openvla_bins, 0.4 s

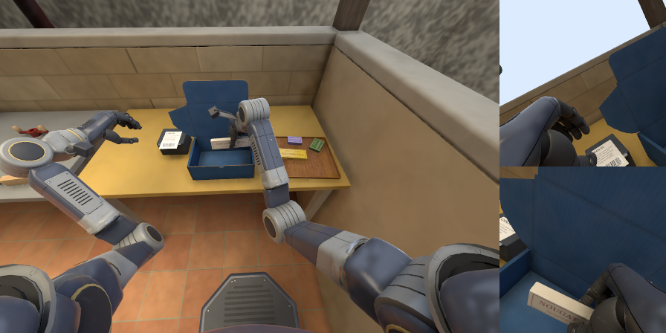R -75 -99 659, -27 64 72, -13 -76 63, 10, tips 15 21 125, 17 46 124, 6 45 63, -10 43 56, -22 42 51. L -373 -109 541, 29 10 95, -8 99 -8, 27, tips 15 -26 125, 21 -67 126, 4 -68 125, -12 -68 122, -28 -70 109. Base. Head -2 50. Camera 581, 0 -64 -77

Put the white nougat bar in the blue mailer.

88 169 162 129 127 126 0 128 128 128 128 128 128 128 128 128 128 128 128 128 128 128 128 128 128 128 128 128 71 128 128 128 128 128 128 128 128 128 128 128 128 128 128 128 128 128 128 128 128
